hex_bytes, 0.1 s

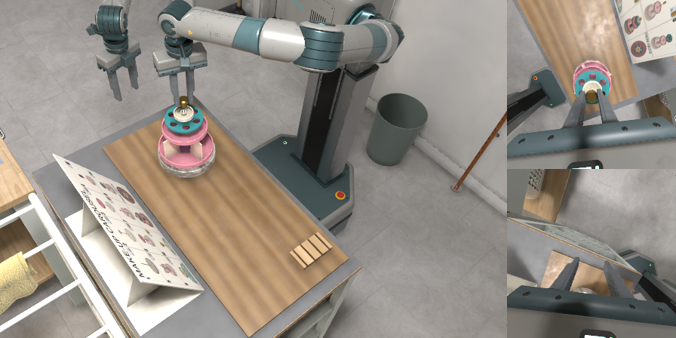R -340 1036 1099, 0 100 0, 59 0 80, 60. L -140 915 945, 0 100 0, -91 0 -40, 28. Base. Camera 1175, 5 79 61, 100 -6 0

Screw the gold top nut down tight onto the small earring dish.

80480180180080080087F7F97FC839800800800FFF800800800
